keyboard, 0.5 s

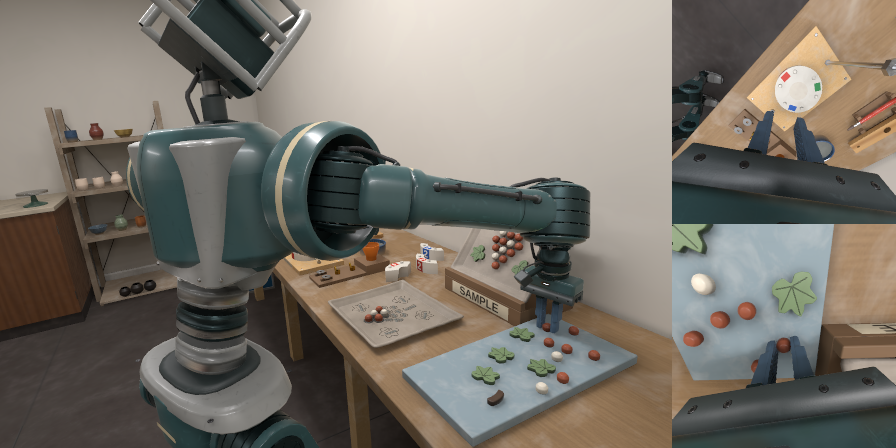R 433 492 789, 0 100 1, -59 -1 80, 19. L -160 306 1369, 1 100 0, 53 -1 85, 30. Base. Camera 528, -2 27 96, 100 8 0

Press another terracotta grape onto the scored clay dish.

R> r19 x3
